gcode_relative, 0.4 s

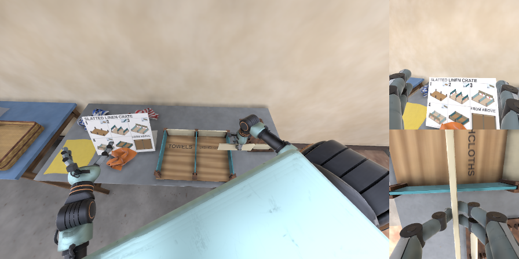R 357 -437 171, 1 -1 -100, 89 -45 1, 2, tips 0 -8 145, 12 10 146, -12 10 146. L 509 250 434, 99 -11 -5, -11 -98 -17, 126, tips 0 75 145, 12 -74 147, -12 -74 147. Base. Head -25 55. Camera 116 -31 903, 52 -24 -82, -42 -91 0

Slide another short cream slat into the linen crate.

T1 G91 G1 X-10.0 Y48.6 Z0.1 A-0.2 B-0.5 C0.0 S0.0
T1 M100 (middle) 0.0 -0.9 -0.8
